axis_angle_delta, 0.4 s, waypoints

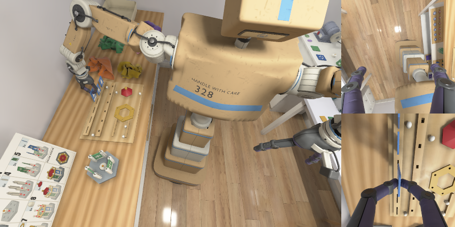R 7 -688 134, 0 -1 -100, -15 99 -1, 0, tips 0 -6 145, 0 9 146. L 294 183 533, 0 0 -100, 0 -100 0, 126, tips 0 75 146, 0 -74 147. Base. Camera 506 -143 972, -50 -4 -86, -23 97 8

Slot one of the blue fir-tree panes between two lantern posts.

right position: 7.1 4.8 6.0; rotation: 0.02 -0.04 -1.00 9.9; gripper: 0.1; thumb: 0.0 1.6 -0.8; index: 0.0 -2.2 -1.2
left position: 0.0 0.0 0.0; rotation: -0.77 -0.59 0.23 0.1
base: 0.0 0.0 0.0
